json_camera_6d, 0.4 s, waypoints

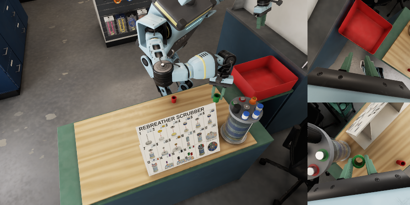R 336 -32 1070, -4 84 53, -97 -17 19, 34. L 668 -483 1256, 21 75 63, -77 52 -37, 36. Base. Camera 1084, -5 -62 -78
{"right": {"position": [0.336, -0.032, 1.070], "rotation": [-0.255, 0.508, -0.823, -0.966, -0.171, 0.193], "gripper": 0.034}, "left": {"position": [0.668, -0.483, 1.256], "rotation": [0.599, 0.408, -0.689, -0.774, 0.517, -0.366], "gripper": 0.036}, "base": [0.000, 0.000, 0.000]}

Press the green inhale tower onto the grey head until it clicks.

{"right": {"position": [0.372, -0.060, 0.986], "rotation": [-0.343, 0.484, -0.805, -0.936, -0.248, 0.250], "gripper": 0.025}, "left": {"position": [0.668, -0.483, 1.257], "rotation": [0.599, 0.408, -0.689, -0.774, 0.517, -0.366], "gripper": 0.036}, "base": [0.000, 0.000, 0.000]}
